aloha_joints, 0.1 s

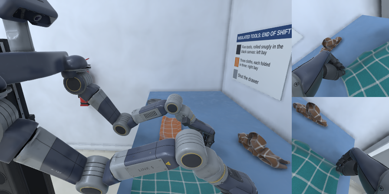R joints -25 46 32 76 -14 -73 -9, 656 -139 869, 9 7 -99, 100 1 9, 0, tips 15 40 126, 22 53 126, 3 49 126, -13 47 122, -27 49 109. L joints 3 44 -24 76 5 -75 23, 650 98 869, 10 -7 -99, -100 -2 -10, 0, tips 16 -37 125, 21 -51 126, 4 -47 126, -13 -47 122, -28 -49 110. Torso joints 527. Base. Camera 454 -475 1282, -8 95 -30, 100 7 -4
[0.059, 0.760, -0.413, 1.322, 0.086, -1.304, 0.402, 0.00, 0.016, -0.037, 0.125, 0.021, -0.051, 0.126, 0.004, -0.047, 0.126, -0.013, -0.047, 0.122, -0.028, -0.049, 0.110, -0.431, 0.795, 0.566, 1.318, -0.243, -1.268, -0.154, 0.00, 0.015, 0.040, 0.126, 0.022, 0.053, 0.126, 0.003, 0.049, 0.126, -0.013, 0.047, 0.122, -0.027, 0.049, 0.109, 0.527, 0.000, 0.000, 0.000]

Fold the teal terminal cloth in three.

[0.072, 0.705, -0.422, 1.432, 0.054, -1.317, 0.411, 0.00, 0.016, -0.055, 0.119, 0.020, -0.041, 0.122, 0.004, -0.043, 0.123, -0.013, -0.048, 0.122, -0.028, -0.049, 0.110, -0.462, 0.737, 0.571, 1.433, -0.218, -1.277, -0.158, 0.00, 0.016, 0.057, 0.120, 0.021, 0.045, 0.123, 0.004, 0.044, 0.124, -0.013, 0.047, 0.122, -0.027, 0.049, 0.109, 0.527, 0.000, 0.000, 0.000]
